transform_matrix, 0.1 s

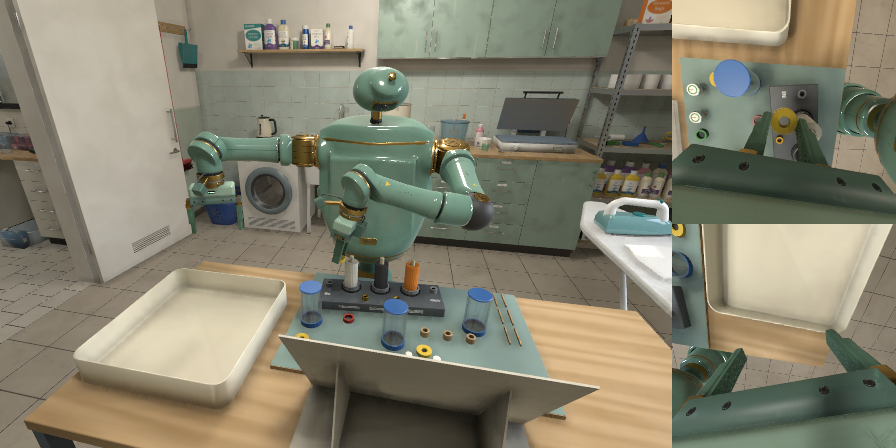R 424 -385 1092, 1 0 -100, 41 -91 1, 110. L 409 -46 1035, -2 -24 -97, -99 17 -2, 35. Base. Camera 1211 116 1479, -90 -19 -40, -21 98 0
right matrix: 0.911 0.412 0.011 0.424 0.412 -0.911 -0.003 -0.385 0.009 0.008 -1.000 1.092; gripper: 0.110
left matrix: -0.165 -0.986 -0.025 0.409 -0.956 0.166 -0.240 -0.046 0.241 -0.016 -0.970 1.035; gripper: 0.035
base: 0.000 0.000 0.000

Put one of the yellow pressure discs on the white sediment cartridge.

right matrix: 0.911 0.412 0.012 0.424 0.412 -0.911 -0.004 -0.385 0.009 0.009 -1.000 1.092
left matrix: -0.164 -0.986 -0.036 0.369 -0.957 0.168 -0.238 -0.044 0.240 -0.005 -0.971 1.038; gripper: 0.030
